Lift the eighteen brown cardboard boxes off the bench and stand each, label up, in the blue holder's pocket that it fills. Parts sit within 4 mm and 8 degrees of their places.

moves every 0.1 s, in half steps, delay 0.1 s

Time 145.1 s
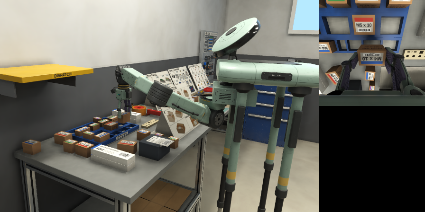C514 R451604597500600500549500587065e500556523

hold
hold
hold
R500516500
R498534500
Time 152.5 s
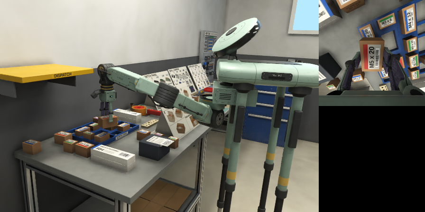C514 R432599567501600500433501575054e504556519

R464504535500462502500
R459510540500466502500
R457516544500470502500
R466522533500482502500
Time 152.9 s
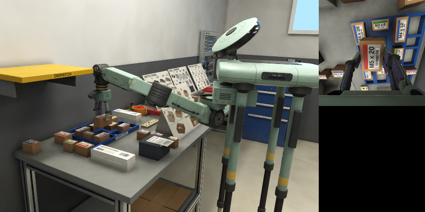C514 R422601577501600500414501552054e497556529

R481524519
R493514507502498500500
hold
R500498500500500500500
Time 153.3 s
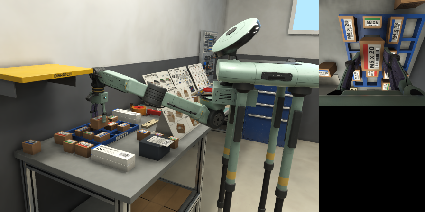C514 R420605579501600500413500549054e495558531

hold
R500502500
R500516500
R498532500
R498540498
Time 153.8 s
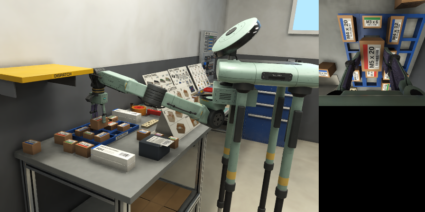C514 R420607579500600500413500549054e494560531

R500538498
R502532500
R502528500
R500528500
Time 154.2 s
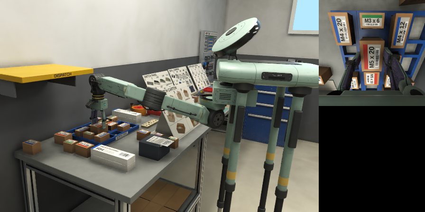C514 R420615579501600500413500549054e494563529

R498526498
R500514500
hold
hold
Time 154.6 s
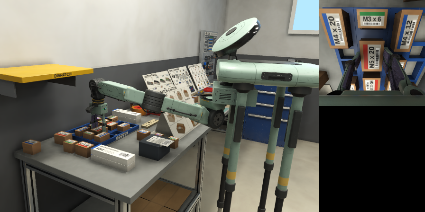C514 R419620579500600500413500549054e494565528

hold
R500500500500500500510
R500500500500500500508
hold
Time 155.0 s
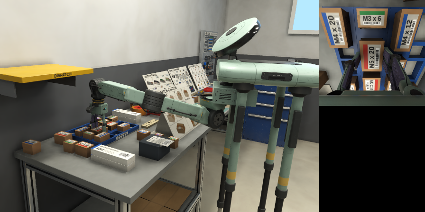C514 R419620579500600500413500549061e494565528

hold
R500490500
R500470500
R499452504500502500495
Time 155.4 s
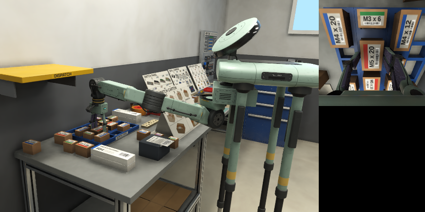C514 R419617579500600500413500549062e494563529

R498444512500508500500
R495446521500518500500
R491452531500528500500
R490466539500532500500
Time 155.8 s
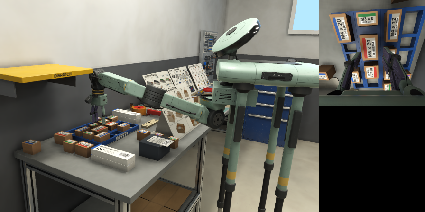C514 R418606583500600500420500559057e493559534

R489474545500534500500
R489482547500534500500
R486486548500534500500
R486490550500534502500
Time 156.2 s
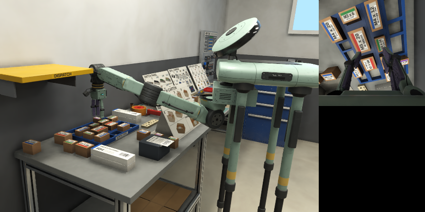C514 R416601593501600500437500578057e489559545

R486494550500534502500
R486496552500534502500
R485498556500532500500
R488500553500524500500
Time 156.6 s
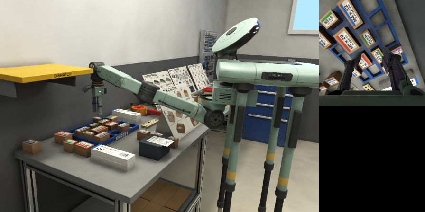C514 R413600605501600500458500591057e486560557

R489502543500512502500
R492500527500504502500
hold
R500500502
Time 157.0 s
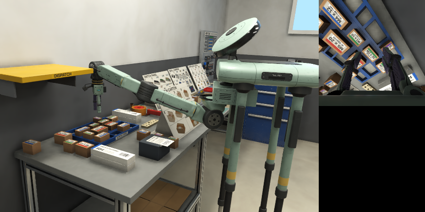C514 R411600611500600500464500593057e485561564

hold
hold
B497500500
B488500499
B476500497
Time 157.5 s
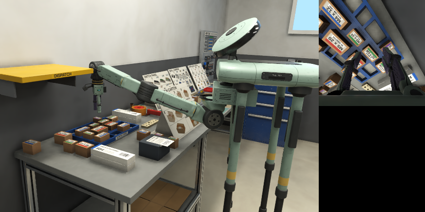C514 R412600611500600500464500593057e487561563

B465501495
B454502493
B445503492
B439503492
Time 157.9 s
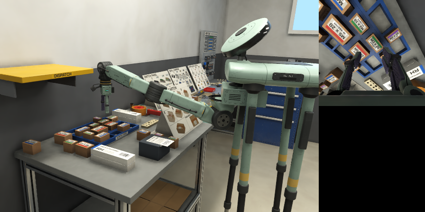C514 R428600611500600500465500594057e505561562

B435502492
B436502492
B437503491
B440503492
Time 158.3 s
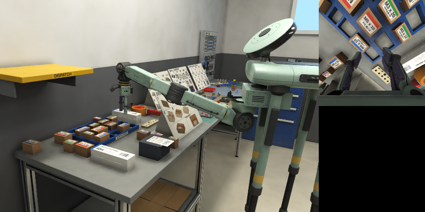C514 R457600609500600500467500595057e532561558

B448502493
B455501494
B466501495
B478501497
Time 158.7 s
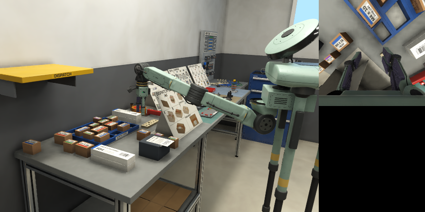C514 R480600608500600500469500595057e551561555

B490501498
B499500496
B503499490
B504497481
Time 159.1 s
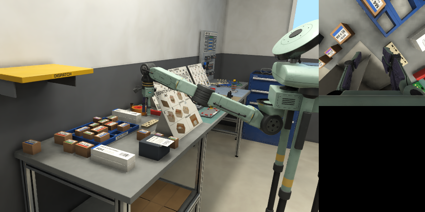C514 R484600609500600500470500596057e554561557

B504496472
B506495464
B507494456
B509493449
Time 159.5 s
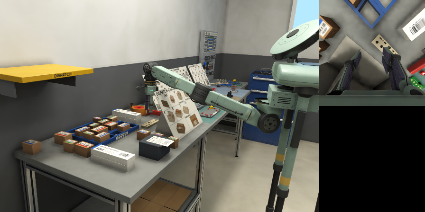C514 R489600630500600500479500598057e554561574

B510492443
B511491438
B511490431
B512489427
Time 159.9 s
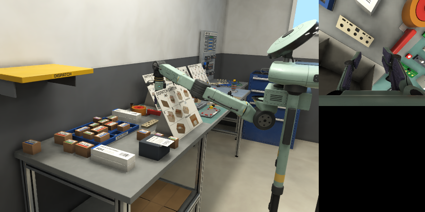C514 R508600675500600500499500600057e559561604

B513489423
B514489422
B514489420
B514488420
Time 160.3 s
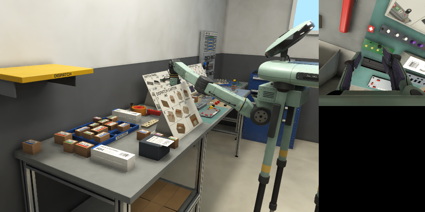C514 R535600715500600500520500598057e574561640

B514488419
B514489421
B513489424
B512490427
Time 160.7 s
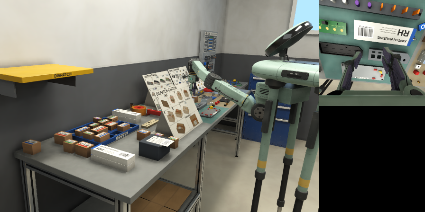C514 R577600754500600500543500590057e597561672

B511490432
B511491437
B510492443
B509493449
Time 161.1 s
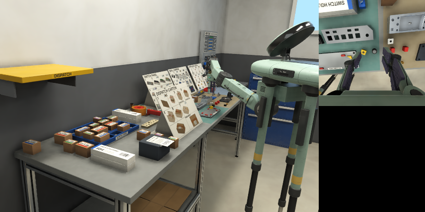C514 R623600781500600500561500579057e620561693

B508494456
B507495463
B505496471
B504497480
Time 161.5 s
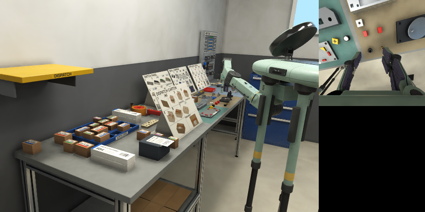C514 R647600789500600500569500572057e636561703

B502499489
B503501499
B512504511
B527509523
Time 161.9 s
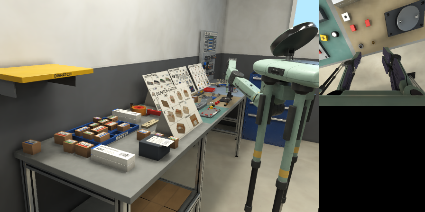C514 R652600791500600500571500570057e636561706

B541514533
B550518541
B553519544
B552519543
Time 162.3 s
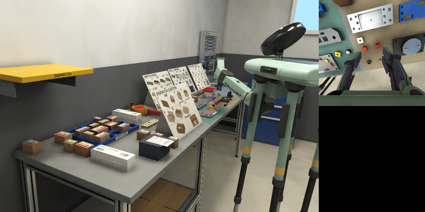C514 R619600803500600500563500577057e609561717

B545516537
B534512529
B520507518
hold
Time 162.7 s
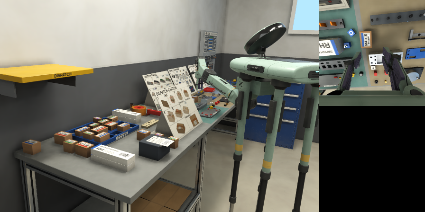C514 R585601810500600500555500584057e588561723

hold
hold
hold
hold
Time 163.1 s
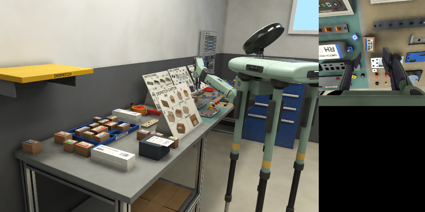C514 R584600810500600500555500584057e588561722

hold
hold
hold
R496514499
R492530497
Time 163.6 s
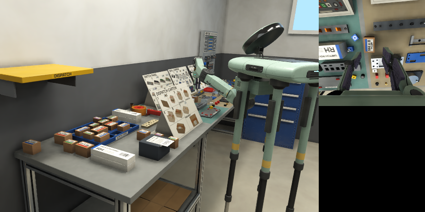C514 R584600810500600500555500584057e588562722

R488548496
R485562496500498500500
R488566496
R492562497
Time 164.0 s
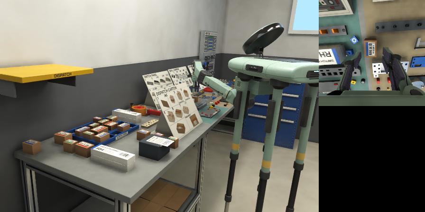C514 R581611809500600500554500584057e582567720

R500546498
R500532498500500500476
R500518500
R500508502
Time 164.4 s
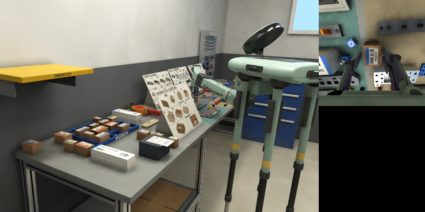C514 R581621809500600500554500584054e580570719

hold
R500500500
hold
hold
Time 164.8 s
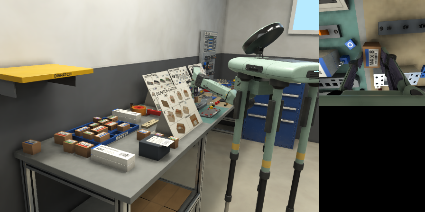C514 R581621809500600500554500584042e580570719

hold
hold
R500484500
R500462500
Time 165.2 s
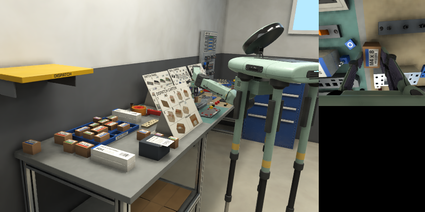C514 R581620809500600500554500584041e580570719

R502432500
R508412501500498500500
R528406504500494500500
R551412508500488500500
